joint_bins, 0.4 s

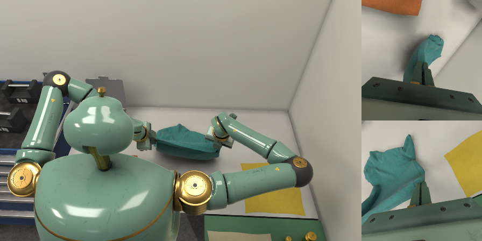R joints 104 78 -101 131 -132 92 -134, 410 -327 188, 26 0 -96, -29 -95 -8, 2. L joints 124 3 -121 119 -131 61 26, 415 -45 184, 44 -23 -87, 90 14 42, 3. Torso joints 327. Base. Camera -321 -246 1131, 67 7 -74, 10 -100 -1

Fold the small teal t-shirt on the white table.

109 137 115 144 119 123 124 0 106 122 126 139 117 132 148 11 128 128 128 128
